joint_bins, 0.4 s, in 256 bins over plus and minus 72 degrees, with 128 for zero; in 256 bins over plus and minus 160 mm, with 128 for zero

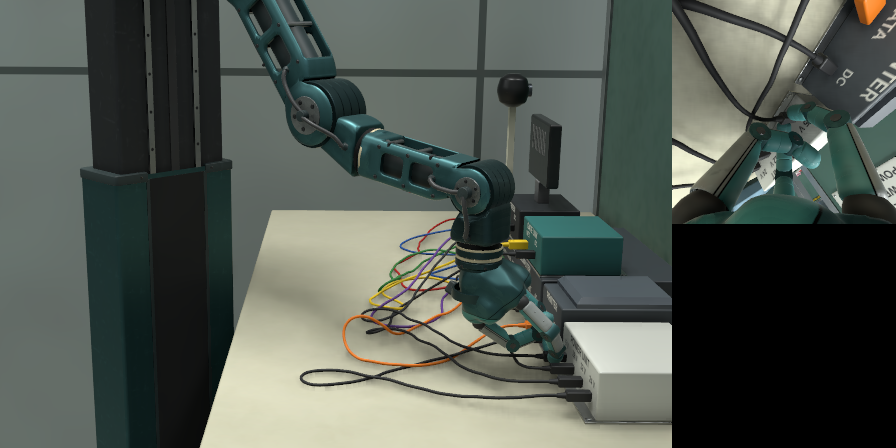R joints -6 27 54 1 -82 -40, 583 116 27, 44 47 -76, 54 54 64, 20, tips 0 29 104, 12 7 150, -11 6 149. Torso joints 825. Base. Camera 1229 -911 480, -69 68 -23, 70 71 1

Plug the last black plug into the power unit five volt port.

128 128 128 128 128 128 58 128 127 127 140 135 131 116 135 131 128 128 128 128
